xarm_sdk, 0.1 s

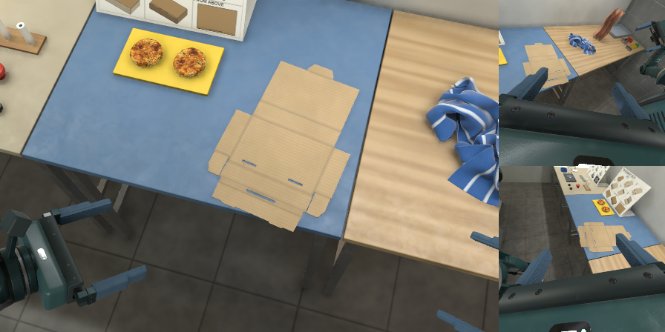R 297 -289 417, 54 71 -45, 84 -44 32, 110. L 354 194 455, 42 -80 -42, -85 -51 11, 110. Base. Camera 139 -7 1184, 41 2 -91, -2 -100 -3
right.set_servo_cartesian([297.4, -289.0, 416.7, 144.1, -56.6, 93.7])
right.set_gripper_position(850)
left.set_servo_cartesian([354.1, 194.2, 455.1, 164.8, -64.3, -45.6])
left.set_gripper_position(850)
base.move(0.0, 0.0, 0.0)

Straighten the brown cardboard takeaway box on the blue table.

right.set_servo_cartesian([297.7, -288.8, 417.2, 144.1, -56.6, 93.6])
left.set_servo_cartesian([354.3, 194.5, 455.4, 164.7, -64.3, -45.5])
base.move(6.7, 9.8, -1.4)
